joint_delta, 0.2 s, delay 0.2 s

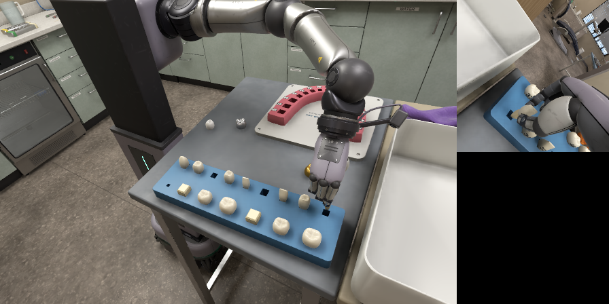R joints 112 82 -104 60 59 -56 44, -232 -660 75, 0 0 -100, -100 -5 0, 4, tips 13 27 104, 13 51 105, 6 37 58, -8 34 52. Torso joints 771. Base. Camera -553 -708 477, 58 46 -67, 52 -84 -13

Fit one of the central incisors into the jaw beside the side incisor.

R464330504661480451500496t501511496i502489496m500500496r500500497
